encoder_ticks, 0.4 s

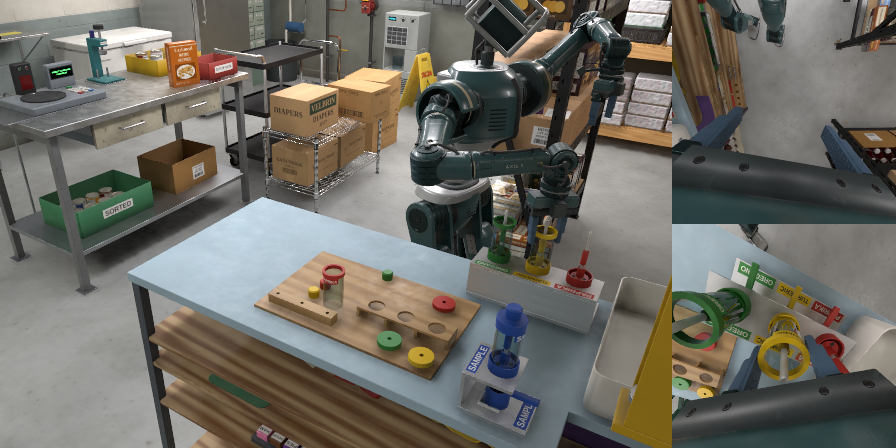R joints 75 61 -70 104 84 -98 79, 448 -311 192, 0 -1 -100, 61 79 -1, 56. L joints -14 124 40 129 -51 84 -126, 303 246 351, 0 0 -100, -1 100 0, 110. Torso joints 483. Base. Camera 963 -1516 861, -64 61 -47, 69 73 1
2898,2744,1249,3233,3006,931,2944,56,1883,3463,2500,3512,1466,3009,613,110,483,0,0,2048

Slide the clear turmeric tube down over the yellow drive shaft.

2899,2743,1250,3234,3007,930,2946,68,1884,3464,2500,3512,1466,3009,613,110,483,0,0,2048
